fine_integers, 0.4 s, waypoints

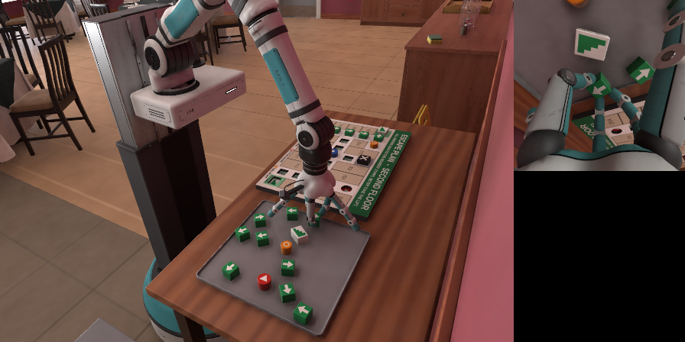R 579 -33 44, 0 0 -100, -32 95 0, 31, tips 0 -23 147, 112 -36 130, 14 19 146, -13 19 147, -111 -36 130. Base. Camera 956 -676 689, -55 63 -55, 78 61 -9
57949,-3330,4399,-5084,30995,51,3096,0,-2335,14657,11161,-3638,13016,1390,1924,14636,-1348,1908,14660,-11146,-3627,13026,0,0,0

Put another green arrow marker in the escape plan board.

57927,-3408,6507,-5084,30994,54,1534,0,-1427,14221,10139,-3301,13861,1047,1386,14370,-967,1207,14342,-10126,-3291,13870,-8,-5,-1
